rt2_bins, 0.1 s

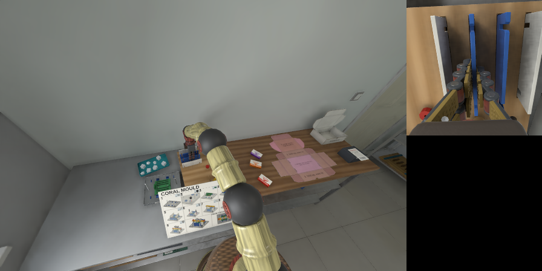R 757 206 926, 0 0 -100, 98 20 0, 5. Base. Camera 64 186 1834, 71 -8 -70, -10 -99 0

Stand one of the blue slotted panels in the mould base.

0 128 128 132 128 128 128 254 128 128 128
